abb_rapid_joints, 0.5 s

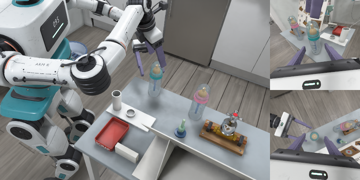R joints 97 9 -80 85 -98 87 42, 516 61 218, 29 20 -94, 56 -83 0, 85. L joints 31 54 -41 104 -75 44 -52, 503 112 93, 33 -83 -44, -93 -37 0, 88. Torso joints 351. Base. Camera 513 -672 773, -8 69 -72, 99 14 2
T_ROB_R: MoveAbsJ [96.7,9.4,-79.5,85.5,-98.2,86.6,42.5], vmax, fine, tool0;
T_ROB_R: g_MoveTo 85.0;
T_ROB_L: MoveAbsJ [31.4,54.4,-41.3,104.4,-74.6,43.8,-52.0], vmax, fine, tool0;
T_ROB_L: g_MoveTo 87.6;
Set_torso [351.1];
Set_base [0.0,0.0,0.0];

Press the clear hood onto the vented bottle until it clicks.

T_ROB_R: MoveAbsJ [101.3,9.7,-76.1,85.2,-93.9,91.3,42.4], vmax, fine, tool0;
T_ROB_L: MoveAbsJ [29.8,57.5,-38.9,105.5,-70.9,45.0,-54.2], vmax, fine, tool0;
Set_base [-0.1,0.0,0.0];
